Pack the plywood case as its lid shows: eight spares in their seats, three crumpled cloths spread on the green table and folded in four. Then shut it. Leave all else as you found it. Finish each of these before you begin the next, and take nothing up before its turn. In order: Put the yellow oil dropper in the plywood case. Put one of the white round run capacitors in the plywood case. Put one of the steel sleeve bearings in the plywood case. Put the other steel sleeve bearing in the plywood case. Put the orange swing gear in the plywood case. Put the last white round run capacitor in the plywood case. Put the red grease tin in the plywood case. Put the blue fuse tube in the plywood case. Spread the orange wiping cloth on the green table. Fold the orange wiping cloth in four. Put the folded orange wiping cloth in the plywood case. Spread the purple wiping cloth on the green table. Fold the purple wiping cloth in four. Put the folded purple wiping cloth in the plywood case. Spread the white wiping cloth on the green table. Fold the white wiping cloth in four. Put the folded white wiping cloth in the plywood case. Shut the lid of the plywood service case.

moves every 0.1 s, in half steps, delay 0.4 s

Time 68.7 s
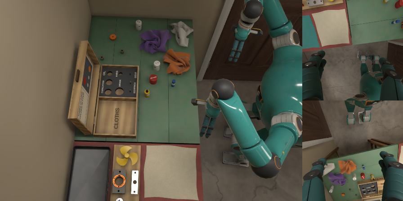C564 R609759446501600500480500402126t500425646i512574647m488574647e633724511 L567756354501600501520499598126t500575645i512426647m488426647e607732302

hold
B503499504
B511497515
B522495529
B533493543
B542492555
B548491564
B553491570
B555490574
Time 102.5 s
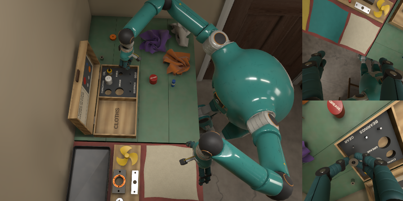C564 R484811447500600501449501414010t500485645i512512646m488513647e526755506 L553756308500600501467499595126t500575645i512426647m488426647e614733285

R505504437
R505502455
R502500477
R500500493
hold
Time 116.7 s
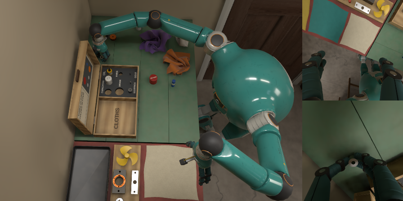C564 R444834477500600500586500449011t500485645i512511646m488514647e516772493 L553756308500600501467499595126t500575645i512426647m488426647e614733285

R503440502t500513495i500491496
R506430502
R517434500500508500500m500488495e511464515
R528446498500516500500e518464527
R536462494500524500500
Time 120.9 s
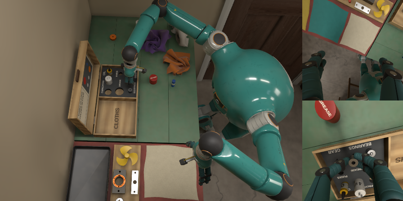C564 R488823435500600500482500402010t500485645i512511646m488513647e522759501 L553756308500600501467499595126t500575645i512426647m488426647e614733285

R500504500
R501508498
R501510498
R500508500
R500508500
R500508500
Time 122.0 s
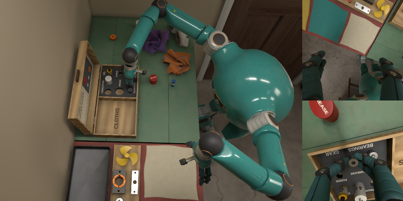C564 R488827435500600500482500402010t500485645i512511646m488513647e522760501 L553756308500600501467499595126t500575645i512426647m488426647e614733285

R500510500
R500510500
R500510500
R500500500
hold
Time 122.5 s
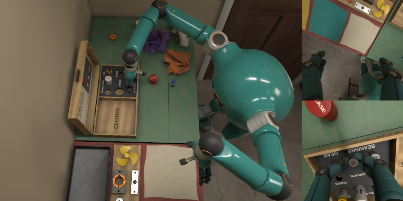C564 R488829435500600500482500402010t500485645i512511646m488513647e522761501 L553756308500600501467499595126t500575645i512426647m488426647e614733285

R500500500
hold
hold
hold
Rt500511495i500493497m500490496
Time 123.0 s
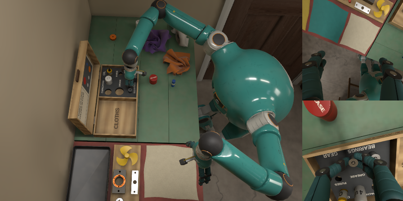C564 R488829435500600500482500402010t500485645i512511646m488513647e522761501 L553756308500600501467499595126t500575645i512426647m488426647e614733285

Rt500504499i500498499m500496499
Rt500499500i500501500m500501500
Rt500498500i500502500m500502500
Rt500497500i500503500m500503500
Rt500497500i500504500m500504500
hold
Rt500500499m500503500
hold
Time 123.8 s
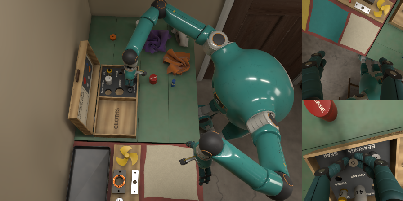C564 R488829435500600500481500402015t500482645i512513646m488516647e522761501 L553756308500600501467499595126t500575645i512426647m488426647e614733285

Rm500502500
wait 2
R500486500t500500501m500499500
R500474500m500499500
R500466500t500499501i500502500m500499500
R500470500t500499500m500501500
R500482500i500502500m500501500
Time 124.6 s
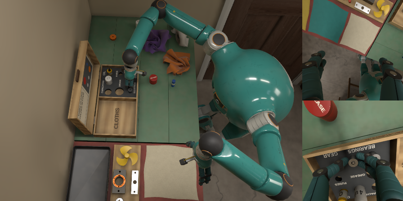C564 R488829435501600500481500402019t500481645i512516646m488519647e522761501 L553756308500600501467499595126t500575645i512426647m488426647e614733285

R500494500
hold
hold
R499478509502504501500t500497500i500503500m500502500
R495458521502506501500t500495500i500505500m500504500
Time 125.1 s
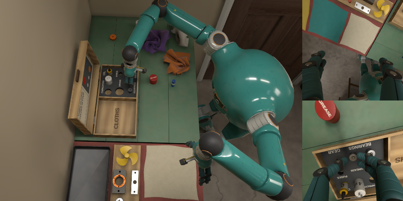C564 R488822435500600500481500402021t500480645i512518646m488519647e522759501 L553756308500600501467499595126t500575645i512426647m488426647e614733285

R488454545499510502500t500495500i500505500m500504500
R480464567500514500500t500496500i500504500m500504500
R472478581500516500500t500497500i500503500m500503500
R469492586500516500500t500497500i500503500m500503500e530496538
R468500590500516500500e529496535
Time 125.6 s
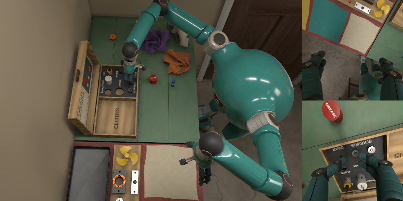C564 R486816440499600500477500403029t500476645i512522646m488522647e525757504 L553756308500600501467499595126t500575645i512426647m488426647e614733285

R469500589500516500500t500497500i500503500m500503500
R469500589502516501500
R469500589502516501500t500497500i500503500m500503500
R469498589501516498500
R468498587501516498500t500498500i500503500m500503500
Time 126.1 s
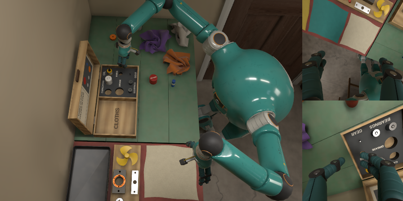C564 R478813463500600499463499407037t500472645i512526646m488526647e532756514 L553756308500600501467499595126t500575645i512426647m488426647e614733285

R468500587502516501500
R469500589502516501500t500497500i500503500m500503500
R471498587502516501500t500498500
R469500586502516501500t500497500i500503500m500503500
R469502586500516500500e493500493
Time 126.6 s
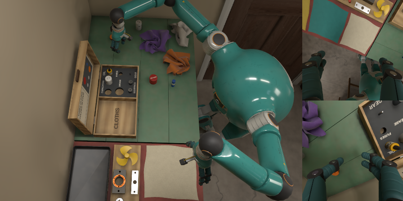C564 R470813486500600500450500414044t500469645i512530647m488530647e536758519 L553756308500600501467499595126t500575645i512426647m488426647e614733285

R471508583500516500500t500498500
R474530568502512501500
R483558549502508501500
R492562526
R498548510
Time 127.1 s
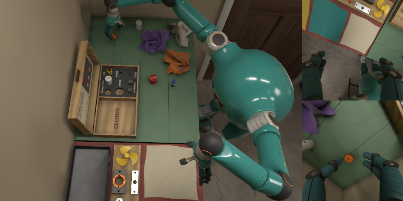C564 R461813509500600499437500422050t500466645i512533647m488533647e535759518 L553756309500600501467499595126t500575645i512426647m488426647e614733285

R499526502
hold
hold
hold
R497508498t500501500i500499500m500499500
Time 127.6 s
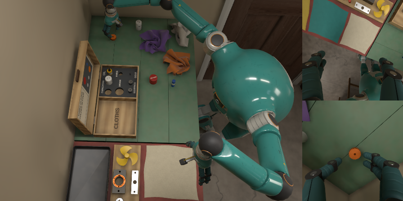C564 R459825516500600500435500424051t500465645i512533647m488533647e533763517 L553756308500600501467499595126t500575645i512426647m488426647e614733285

R493518495
R493528495t500504500i500497500m500497500
R497530498t500501500i500499500m500499500
R498526499
R500520500t500499500i500501500m500501500
R500512500
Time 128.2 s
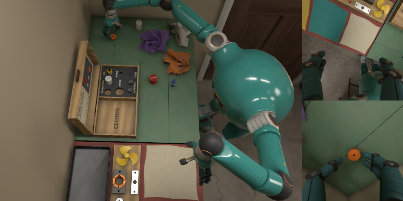C564 R458828515499600500434500424050t500466645i512533647m488533647e532765516 L553756308500600501467499595126t500575645i512426647m488426647e614733285

hold
hold
hold
hold
R500502500
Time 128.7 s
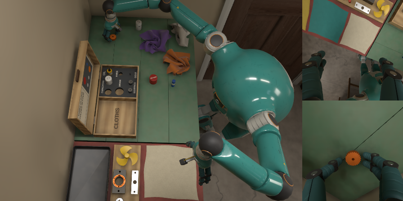C564 R457833515499600500434500424048t500467645i512532647m488532647e532766516 L553756308500600501467499595126t500575645i512426647m488426647e614733285

R500504500
R500506500
R500506500
R500506500
R500506500
R500500500
hold
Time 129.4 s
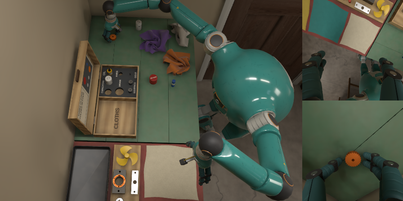C564 R457835515499600500434500424049t500467645i512532647m488532647e532767516 L553756308500600501467499595126t500575645i512426647m488426647e614733285

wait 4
Rt500503500i500497500m500497500
Rt500505500i500495500m500495500
Rm500495500
Rt500505500i500495500m500495500
Rt500505500i500495500m500495500
Rt500505500i500495500m500495500
Rt500505500i500495500m500495500
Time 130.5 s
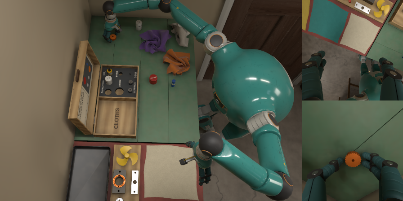C564 R457835515499600500434500424041t500471645i512529646m488529647e532767516 L553756308500600501467499595126t500575645i512426647m488426647e614733285

Rt500505500i500495500m500495500
Rt500501500i500500501m500495500
Rt500499500m500498500
Rt500506498i500496499m500496499
Rt500513496i500491497m500493497
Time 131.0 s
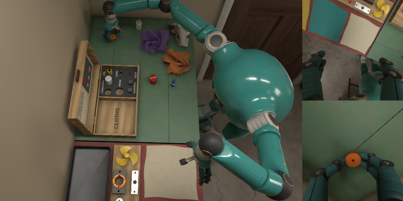C564 R457835515499600500434500424029t500477646i512523647m488522647e532767516 L553756308500600501467499595126t500575645i512426647m488426647e614733285

Rt500517494i500487496m500489496
hold
Rm500489496
Ri500487496
hold
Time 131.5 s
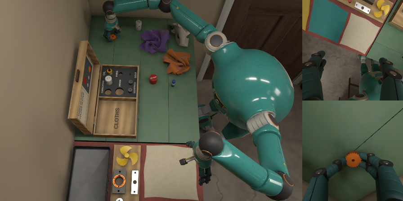C564 R457835515499600500434500424026t500478645i512523647m488520646e532767516 L553756308500600501467499595126t500575645i512426647m488426647e614733285

hold
R500494500501500498500
R500490500
R500486497
R500486500
R500490500
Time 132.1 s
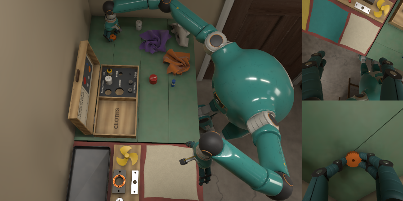C564 R457834515500600500434500425025t500479645i512522647m488520646e531767516 L553756308500600501467499595126t500575645i512426647m488426647e614733285

hold
R500500500
hold
R500498500
R501482498
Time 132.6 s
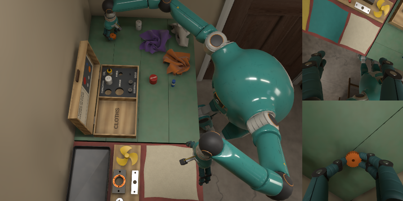C564 R457832515500600500434500424025t500479645i512522647m488520646e531766516 L553756308500600501467499595126t500575645i512426647m488426647e614733285

R502462497
R503442495
R506430492
R513434475
R519448455
R525468440
R528482432
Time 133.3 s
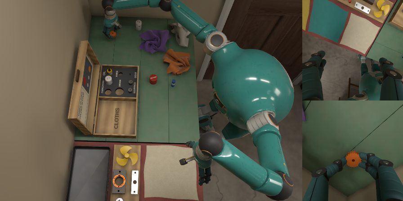C564 R458822514500600500435500424025t500479645i512522647m488520646e533763516 L553756308500600501467499595126t500575645i512426647m488426647e614733285

R529490427498500499500
R529492427
R529492427e503490500
R529492427e502486497
R530490426e499490494
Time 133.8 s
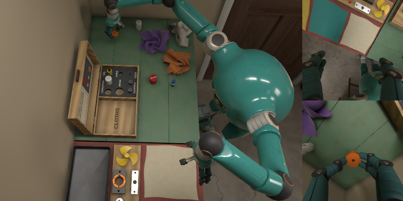C564 R464812500500600501435501424025t500479645i512522647m488520646e536759519 L553756308500600501467499595126t500575645i512426647m488426647e614733285

R532492427
R531492429
R529490427
R529490427499500502500
R530490426
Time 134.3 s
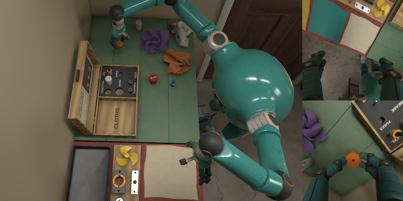C564 R473810481500600501435501424025t500479645i512522647m488520646e536757518 L553756308500600501467499595126t500575645i512426647m488426647e614733285

R530492426
R529496427498500499500
R527514438
R522534452
R512542472e491504491
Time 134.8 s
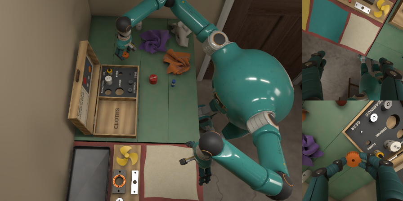C564 R481807461500600501435500424025t500479645i512522647m488520646e532756514 L553756308500600501467499595126t500575645i512426647m488426647e614733285

R504540491
R500524500
hold
R500500500
hold
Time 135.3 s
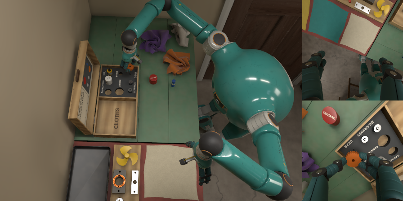C564 R487814449500600501434501424025t500479645i512522647m488520646e529757510 L553756308500600501467499595126t500575645i512426647m488426647e614733285

R500502500
R498508499
R498516499
R498524499
R500528500
R500524500
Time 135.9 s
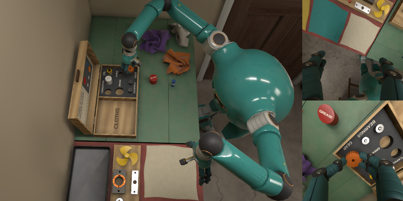C564 R487817449500600500435500424025t500479645i512522647m488520646e529758510 L553756308500600501467499595126t500575645i512426647m488426647e614733285

R500518500
R500510500
hold
hold
hold
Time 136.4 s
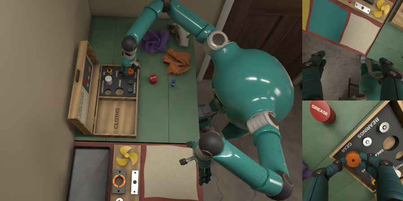C564 R486823449500600500434501425025t500479645i512522647m488520646e528760510 L553756308500600501467499595126t500575645i512426647m488426647e614733285

R501504498
R500508500
R500510500
R500508500
R500508500
R501510498
R501512498
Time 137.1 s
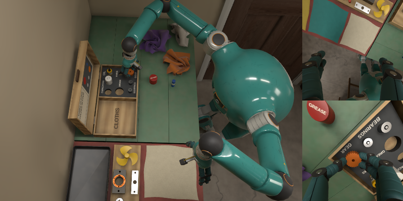C564 R486824449500600500434500425025t500479645i512522647m488520646e528760510 L553756308500600501467499595126t500575645i512426647m488426647e614733285

R503510500
R503510500
R500498500
R501496498
hold
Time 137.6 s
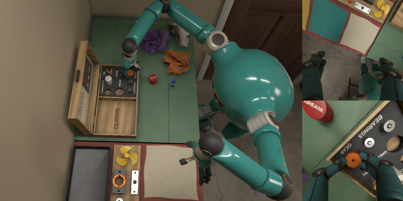C564 R486827449500600500434500425025t500479645i512522647m488520646e528761510 L553756309500600501467499595126t500575645i512426647m488426647e614733285

hold
hold
hold
hold
R501502498t500514495i500486495m500490497
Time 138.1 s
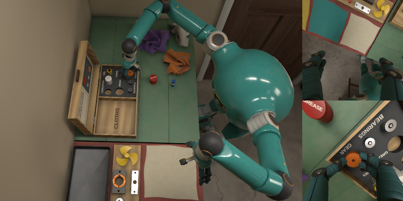C564 R486827449500600500434500425025t500479645i512522647m488520646e528761510 L553756309500600501467499595126t500575645i512426647m488426647e614733285

R501504498
R501506498
R501508498
R501510498
R503508500
R503508500
R501508498
R501508498
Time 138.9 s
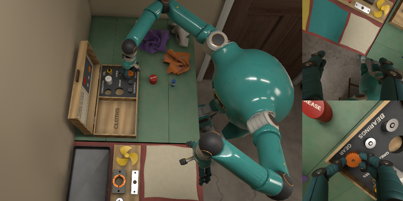C564 R486828449500600500434500425025t500479645i512522646m488520646e527762510 L553756309500600501467499595126t500575645i512426647m488426647e614733285

R500500500
hold
R501500498
hold
hold
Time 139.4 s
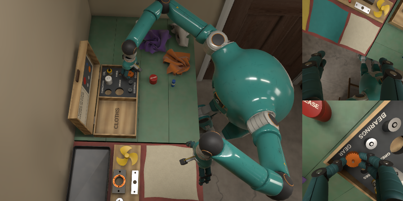C564 R486829449500600500434500425025t500478645i512522646m488520646e527762510 L553756309500600501467499595126t500575645i512426647m488426647e614733285

hold
Rt500512496i500490497m500492498
R503500500t500505499i500496499m500497499
Rt500499500i500501500m500501500
Rt500498500i500502500m500502500
Rt500497500i500503500m500503500
Rt500496500i500504500m500504500
hold
Ri500503500
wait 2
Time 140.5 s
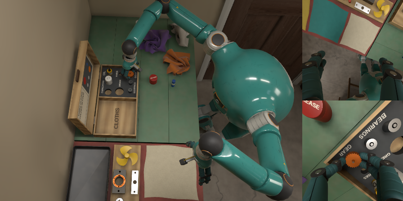C564 R486829449500600500434500425031t500475645i512525646m488523646e527762510 L553756308500600501467499595126t500575645i512426647m488426647e614733285

R497482500
R497462500500498500500t500498500i500503500m500503500
R500444503500494500500i500501500m500503500
R503434507500490500500t500496500i500503500m500505500
R503428510500484500500
R503432510500480500500t500496500i500503500m500504500
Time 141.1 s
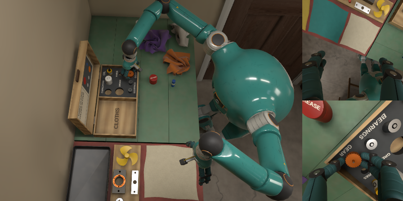C564 R486827449500600500435500424037t500473645i512528646m488525646e528761510 L553756308500600501467499595126t500575645i512426647m488426647e614733285

R504444508500482500500
R503460507500488500500
R502478504501494498500
hold
hold
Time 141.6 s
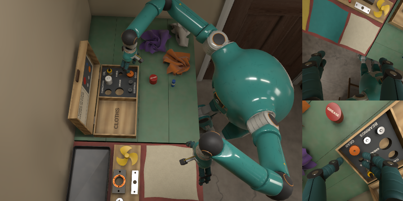C564 R487810451500600500445500416046t500468645i512531646m488531646e530757512 L553756308500600501467499595126t500575645i512426647m488426647e614733285

hold
B500502496
B502508483
B504517467
B505524452
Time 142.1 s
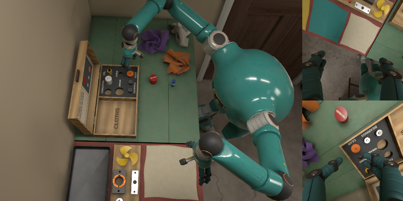C564 R487805451500600500449500414048t500467645i512532646m488532646e530756511 L553756308500600501467499595126t500575645i512426647m488426647e614733285

B506528444
B506529442
B506526447
B504520459
B502512475
